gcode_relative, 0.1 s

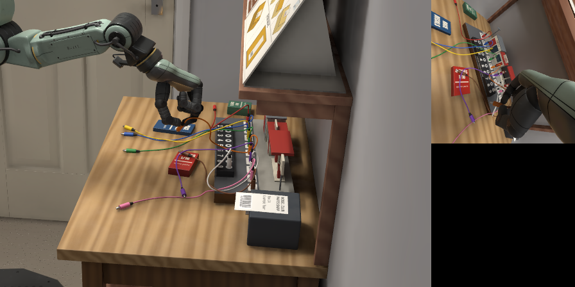R 533 -189 161, 14 -41 -90, 94 35 -2, 0, tips 22 42 129, 26 64 132, 8 54 76, -13 51 68. Camera 402 -1720 866, 12 89 -44, 99 -11 5

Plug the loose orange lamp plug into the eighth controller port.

G91 G1 X18.8 Y4.1 Z-2.0 A-3.4 B-1.2 C-1.6 S0.0
